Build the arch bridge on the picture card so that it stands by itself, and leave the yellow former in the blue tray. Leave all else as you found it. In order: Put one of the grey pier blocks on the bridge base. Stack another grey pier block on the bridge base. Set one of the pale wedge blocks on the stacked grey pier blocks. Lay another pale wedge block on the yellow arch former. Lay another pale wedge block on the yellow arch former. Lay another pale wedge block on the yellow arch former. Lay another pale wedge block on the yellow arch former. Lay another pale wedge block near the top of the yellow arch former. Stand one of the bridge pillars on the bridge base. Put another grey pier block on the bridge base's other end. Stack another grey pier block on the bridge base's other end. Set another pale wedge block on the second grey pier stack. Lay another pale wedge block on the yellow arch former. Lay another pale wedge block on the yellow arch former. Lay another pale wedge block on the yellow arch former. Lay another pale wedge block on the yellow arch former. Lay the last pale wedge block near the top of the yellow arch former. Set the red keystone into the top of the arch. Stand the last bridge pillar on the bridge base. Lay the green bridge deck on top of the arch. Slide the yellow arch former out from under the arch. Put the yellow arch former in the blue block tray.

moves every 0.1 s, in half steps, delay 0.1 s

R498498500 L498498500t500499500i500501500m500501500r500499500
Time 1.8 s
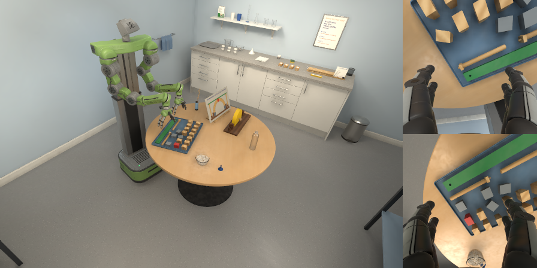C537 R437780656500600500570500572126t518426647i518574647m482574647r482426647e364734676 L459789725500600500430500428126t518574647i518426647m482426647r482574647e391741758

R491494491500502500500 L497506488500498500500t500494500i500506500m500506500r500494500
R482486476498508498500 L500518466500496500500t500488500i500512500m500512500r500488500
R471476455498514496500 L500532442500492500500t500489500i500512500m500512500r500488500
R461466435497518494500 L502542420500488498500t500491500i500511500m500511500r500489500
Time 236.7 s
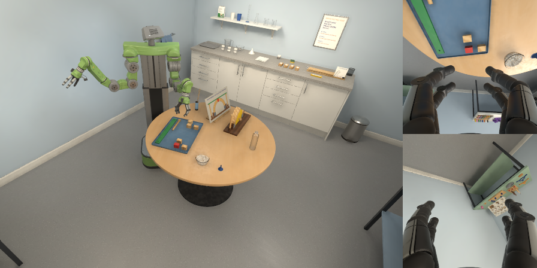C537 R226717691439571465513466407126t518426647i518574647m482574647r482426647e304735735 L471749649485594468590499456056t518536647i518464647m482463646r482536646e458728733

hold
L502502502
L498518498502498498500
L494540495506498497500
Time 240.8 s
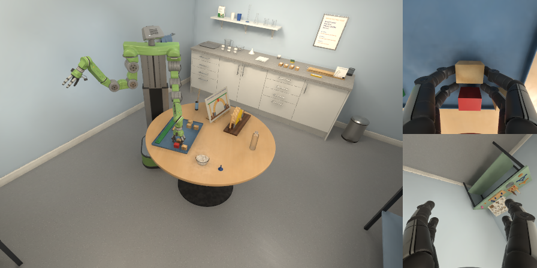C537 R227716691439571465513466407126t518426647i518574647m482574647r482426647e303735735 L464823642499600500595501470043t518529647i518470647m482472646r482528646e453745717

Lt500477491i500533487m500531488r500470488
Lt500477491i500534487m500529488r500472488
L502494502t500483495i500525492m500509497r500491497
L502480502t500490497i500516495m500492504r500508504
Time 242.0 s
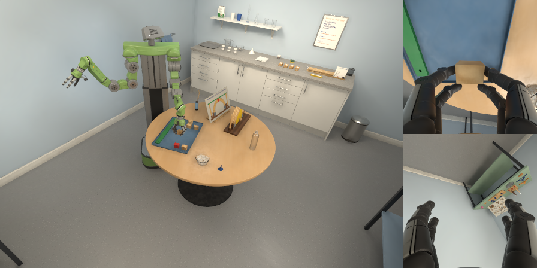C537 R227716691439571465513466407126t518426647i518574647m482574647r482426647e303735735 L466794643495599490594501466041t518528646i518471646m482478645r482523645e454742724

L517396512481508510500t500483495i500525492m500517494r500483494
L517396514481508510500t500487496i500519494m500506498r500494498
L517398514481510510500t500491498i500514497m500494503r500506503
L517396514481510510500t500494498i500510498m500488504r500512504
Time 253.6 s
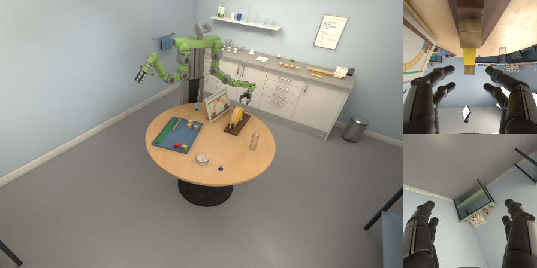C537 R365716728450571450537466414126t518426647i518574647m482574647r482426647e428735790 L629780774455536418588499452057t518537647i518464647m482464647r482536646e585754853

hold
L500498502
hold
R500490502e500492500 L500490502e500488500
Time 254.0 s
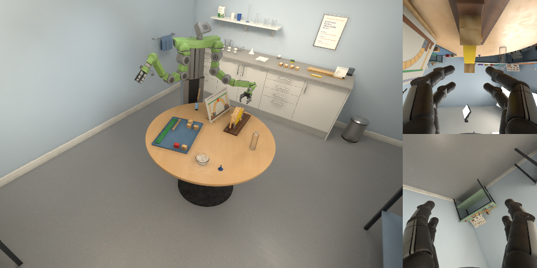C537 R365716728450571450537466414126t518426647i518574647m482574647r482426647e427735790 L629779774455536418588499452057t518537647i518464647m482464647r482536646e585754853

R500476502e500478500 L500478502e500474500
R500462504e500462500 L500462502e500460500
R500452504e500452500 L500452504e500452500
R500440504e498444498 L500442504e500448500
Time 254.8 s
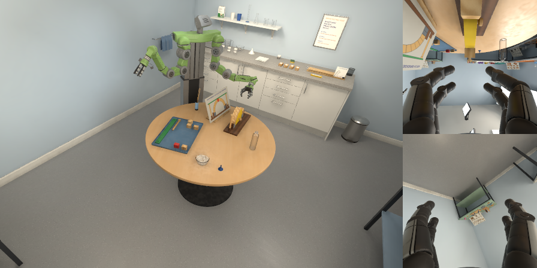C537 R365699728450571450537466414126t518426647i518574647m482574647r482426647e427719790 L629762774455536418588499452057t518537647i518464647m482464647r482536646e585738853

R500458502e500458500 L500458502e500458500
R502462504e502462500 L500462502e500458500
R502470504e504468502 L500470502e502460498
R500484502 L500484502
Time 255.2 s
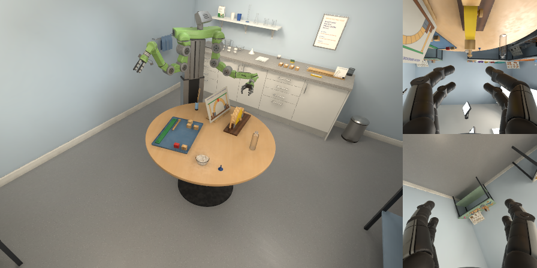C537 R365690728450571450537466414126t518426647i518574647m482574647r482426647e427710790 L629753774455536418588499452057t518537647i518464647m482464647r482536646e585729853

hold
hold
hold
R500498504
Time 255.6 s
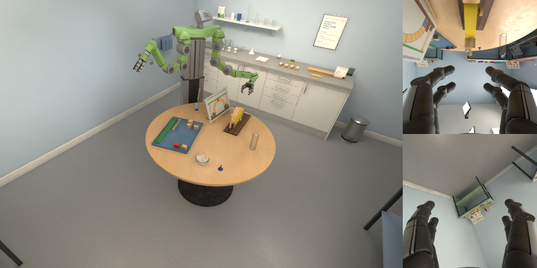C537 R365689728450571450537466414126t518426647i518574647m482574647r482426647e427708790 L629752774455536418588500452057t518537647i518464647m482464647r482536646e585727853

hold
B504494492
B512482478
B521469462
B527459451
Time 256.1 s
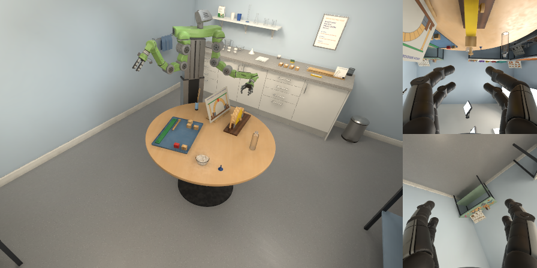C537 R361688731448570451535465413126t518426647i518574647m482574647r482426647e424708789 L626752769453535419586500449057t518537647i518464647m482464647r482536646e583726848

B530453445
B530453445
B527459450
B520469461
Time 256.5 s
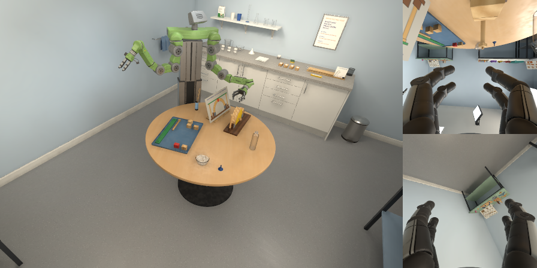C537 R327690732442571460521466408126t518426647i518574647m482574647r482426647e400708783 L595752730441536428577500437057t518537647i518464647m482464647r482536646e567727817

B512482477
hold
L515502510500500502500
L510502503
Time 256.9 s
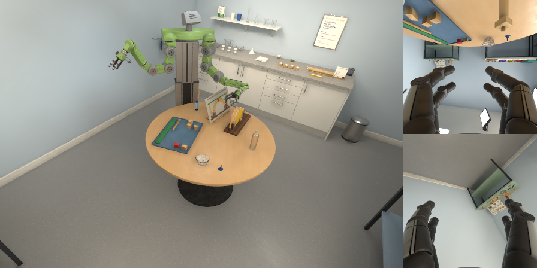C537 R311690737439571465514465407126t518426647i518574647m482574647r482426647e389708782 L579752714436536432572499431057t518537647i518464647m482464647r482536646e558726802

hold
hold
hold
hold
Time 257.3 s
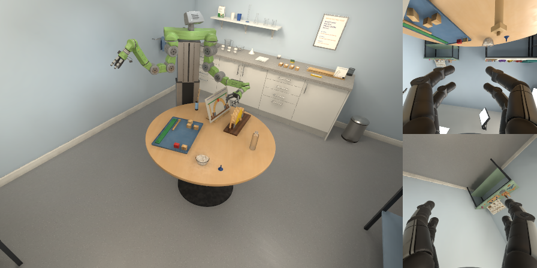C537 R315689738439571465514466407126t518426647i518574647m482574647r482426647e390708782 L581752716436536432572500431057t518537647i518464647m482464647r482536646e558726803

hold
hold
hold
L499506492504494498500
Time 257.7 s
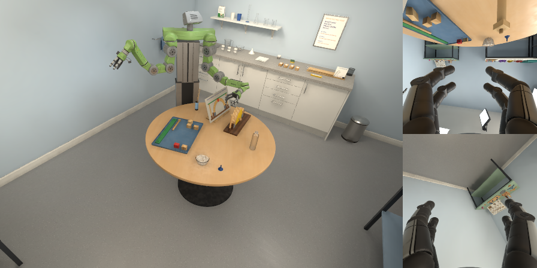C537 R313689737439571465514466407126t518426647i518574647m482574647r482426647e389708782 L580752715436536432572500431057t518537647i518464647m482464647r482536646e558726803

L489514475509490495500
L480522460513484491500
L475530451515476490500
L472534443517472488500
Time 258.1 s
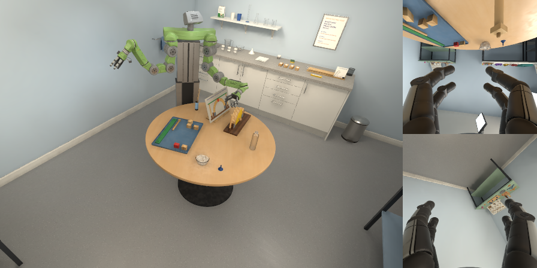C537 R314689737439571465514466407126t518426647i518574647m482574647r482426647e389708782 L579755710441542431577501436057t518537647i518464647m482464647r482536646e555728802

L472536439519470488500
R502498504 L472536437521470488500
L472538439521470488500
L468538444521468488500
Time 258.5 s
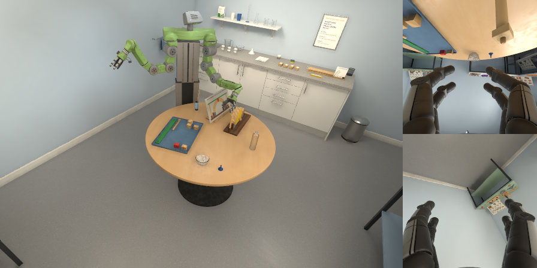C537 R313689738439571465514466407126t518426647i518574647m482574647r482426647e389708782 L573763697460556428588503453057t518537647i518464647m482464647r482536646e549730801

L463538454521468488500
L455538471523470490500
L449538487523470492500
L441538502523468494500
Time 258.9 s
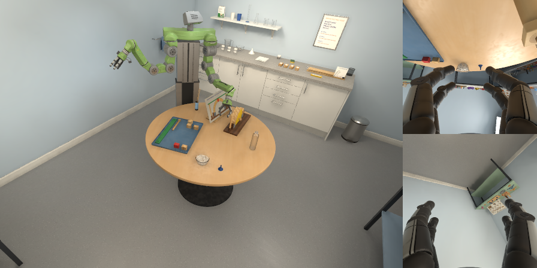C537 R313689737439571465514466407126t518426647i518574647m482574647r482426647e389708782 L566772686479570432596502473057t518537647i518464647m482464647r482536646e543730798

L438538514523470496500
L436536519524470499500
L433538521524470501500
L433540523524470501500
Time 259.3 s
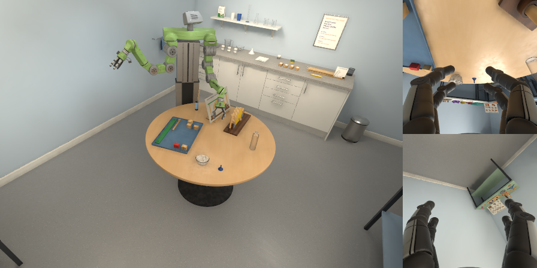C537 R313689738439571465514466407126t518426647i518574647m482574647r482426647e389708782 L553781688496582442600502496057t518537647i518464647m482464647r482536646e536730799

L433540525524472501500
L426538532524472503500
L421538540524472505500
L418536550523472506500
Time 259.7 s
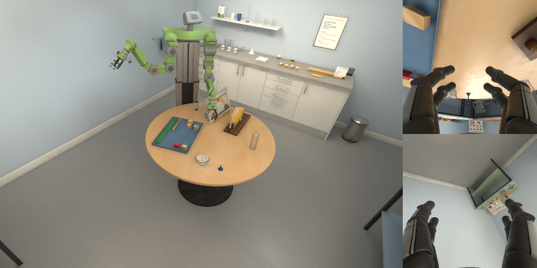C537 R313689737439571465514466407126t518426647i518574647m482574647r482426647e389708782 L538790694506590458598502518057t518537647i518464647m482464647r482536646e530729797

L418534556521474508500
L417534560519476508500
L417532562519476510500
L417532562519478510500
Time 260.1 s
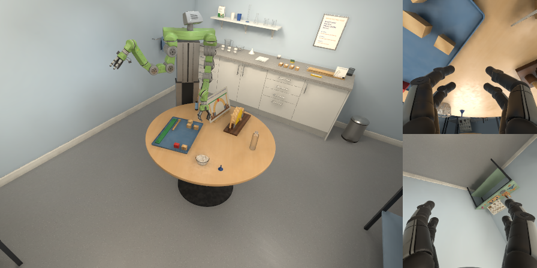C537 R313689737439571465514466407126t518426647i518574647m482574647r482426647e389708782 L520798705509596473593502537057t518537647i518464647m482464647r482536646e526728798

L417532562519478510500
L417532564519476510500
L417530562517476512500
L424528556517480510500
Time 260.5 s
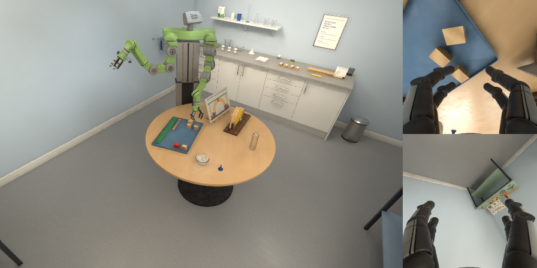C537 R313689737439571465514466407126t518426647i518574647m482574647r482426647e390708782 L502805718506599487585502552057t518537647i518464647m482464647r482536646e521728798

L434526549515482510500
L452520539511486507500
L467514527507490507500
L482504514504496504500
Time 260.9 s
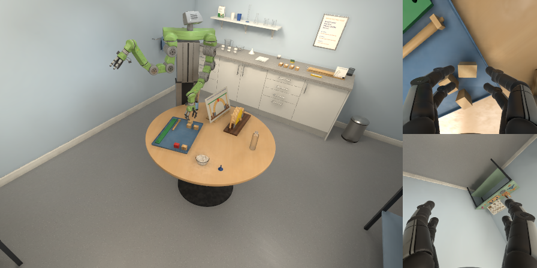C537 R313689737439571465514466407126t518426647i518574647m482574647r482426647e390708782 L488811728502600498577500564057t518537647i518464647m482464647r482536646e517727798

hold
hold
hold
L500514500502502502500
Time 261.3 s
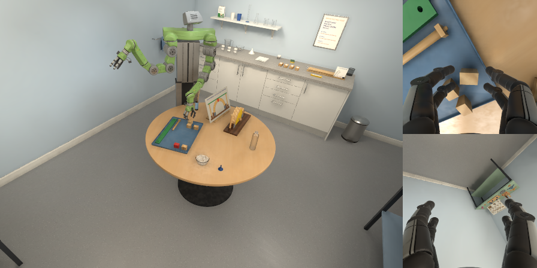C537 R313689737439571465514466407126t518426647i518574647m482574647r482426647e390708782 L485811730500600500576500565057t518537647i518464647m482464647r482536646e517727798

L500528500502504502500
L500536500
L500534500
L502532502
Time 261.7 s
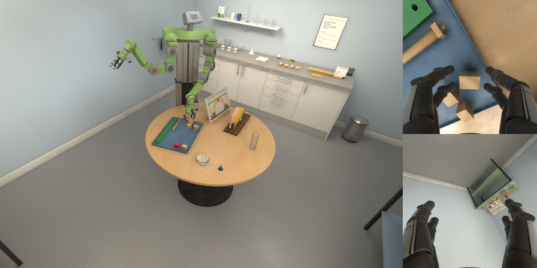C537 R313689737439571465514466407126t518426647i518574647m482574647r482426647e390708782 L485816730499600501577500564057t518537647i518464647m482464647r482536646e516728796

L502528502t500497500i500503500m500503500r500498501
L502516502t500495500i500505500m500505500r500495501
L502506504t500495500m500505500r500495500
L502502502t500494500i500505500m500505500r500495500
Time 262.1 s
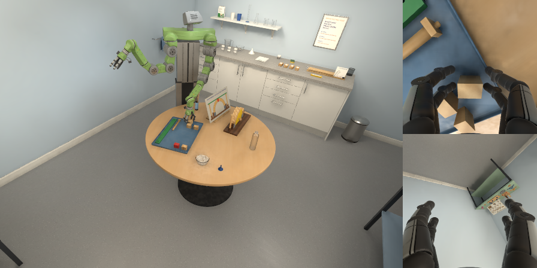C537 R313689737439571465514466407126t518426647i518574647m482574647r482426647e390708782 L485822730499600501577500564052t518534647i518466647m482466647r482535647e516730794

Lt500499500i500501500m500501500r500498500
Lt500491498i500513497m500513497r500486497
L502498502t500498500i500502500m500503500r500498500
Lt500492498i500510498m500511497r500490497
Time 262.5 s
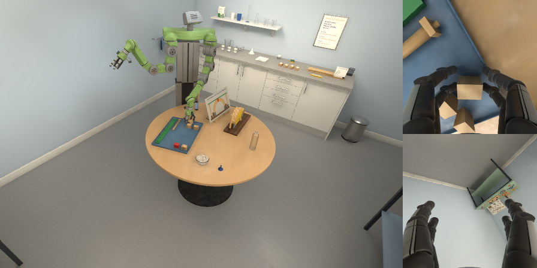C537 R313689737439571465514466407126t518426647i518574647m482574647r482426647e390708782 L485823730499600501577500564042t518529647i518471646m482471647r482529647e516730794

Lt500502500i500497501m500501500r500499500
L502496502t500502500
L502480502t500504501
L502458502m500502500r500498500
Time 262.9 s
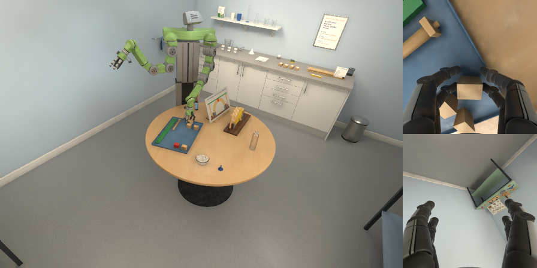C537 R313689737439571465514466407126t518426647i518574647m482574647r482426647e390708782 L485822730499600501577500564035t518526646i518474646m482471647r482529647e516730794

L504434500
L506420501502498500500m500503500
L514406497504494502500r500497500
L523398492504492502500
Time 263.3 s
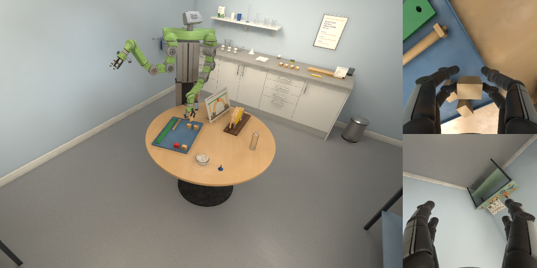C537 R313689737439571465514466407126t518426647i518574647m482574647r482426647e390708782 L486810730499600500577501564039t518528646i518473646m482471647r482529647e517727797

L529392491506490503500
L531390491506488503500m500503499r500496499
L531390491506488503500m500504499
L533390491506488505500e507470487
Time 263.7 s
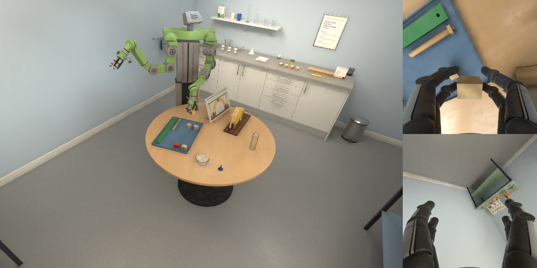C537 R313689737439571465514466407126t518426647i518574647m482574647r482426647e390708782 L491788728496600502572501569039t518528646i518473646m482471647r482529647e520719799

Re500502498 L539394490507484507500r500496499e510484483
L551402491507480507500e514484481
L567420491509474511500m500505499
L581442492509470513500
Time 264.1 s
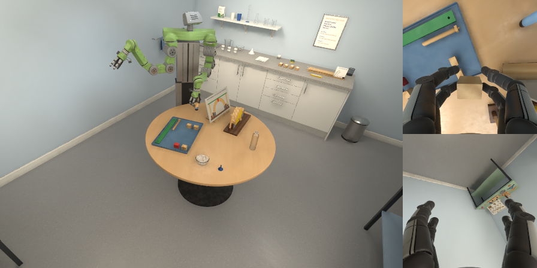C537 R313689737439571465514466407126t518426647i518574647m482574647r482426647e389708782 L499766726491599505563502577039t518528646i518473646m482471647r482529647e523714797

L589470495508466515500
L591490498506466515500r500495499
L589498499506466517500
L589500499506464517500
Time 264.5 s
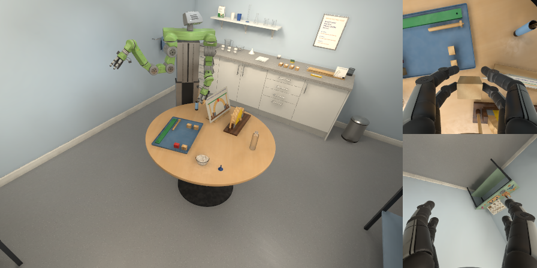C537 R313689737439571465514466407126t518426647i518574647m482574647r482426647e389708782 L516758724478597507543503590039t518528646i518473646m482471647r482529647e529709797

L591500498506464515500m500506499
L589500497506466515500
L589500499504466517500
L590500501504466517500
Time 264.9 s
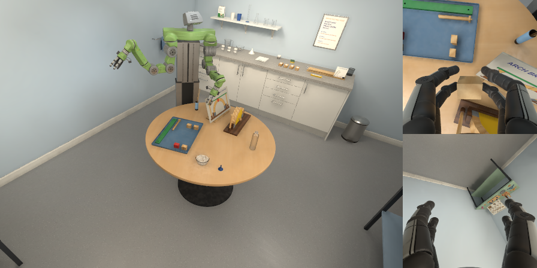C537 R313689737439571465514466407126t518426647i518574647m482574647r482426647e389708782 L534758724465594504518503598039t518528646i518473646m482471647r482529647e537708795

L592502508503466514500
L591502514501464514500r500494498
L590500524498464516500
L589500532496466516500m500506498
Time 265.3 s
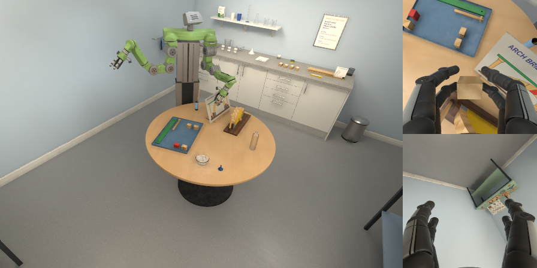C537 R313689737439571465514466407126t518426647i518574647m482574647r482426647e389708782 L553758724454588495492501600039t518528646i518473646m482471647r482529647e545706795

L590500540494466515500r500494499
L590500544492464515500
L590500546493464513500
L590502546493466513500m500507499
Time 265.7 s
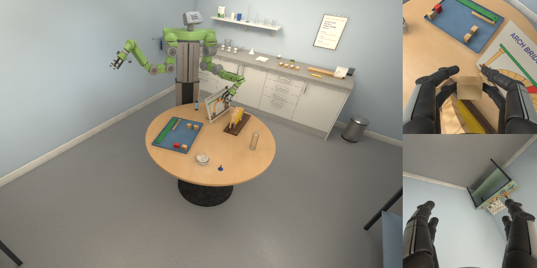C537 R313689737439571465514465407126t518426647i518574647m482574647r482426647e389708782 L572758732446582479466503594039t518528646i518473646m482472646r482529646e552706800

L590502546492466515500r500493499
L588502545492466515500
L587502547492466515500
L587506547493464513500
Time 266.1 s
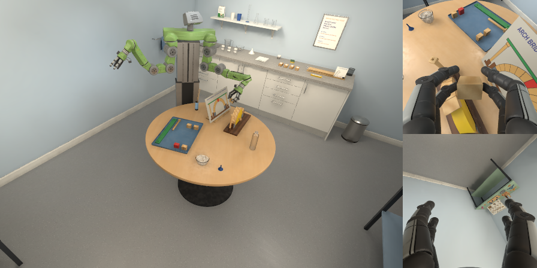C537 R313689737439571465514466407126t518426647i518574647m482574647r482426647e389708782 L591758741445574460443502582039t518528646i518473646m482472646r482529647e560706805

L585518551493464513500
L581534555491466513500r500492499
L571556556491470511500
L561572553491474507500
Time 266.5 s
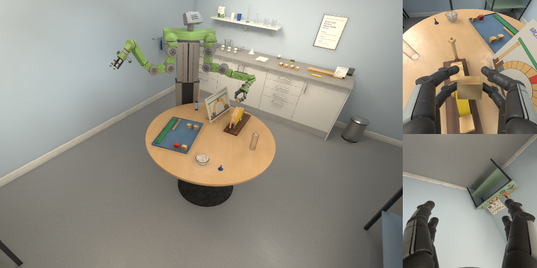C537 R313689737439571465514466407126t518426647i518574647m482574647r482426647e389708782 L609762751450564442424500565039t518528646i518473646m482472647r482529647e569708811

L549580547493476505500
L540578544494480503500
L526564535496486502500r500492498
L518544524498490500500
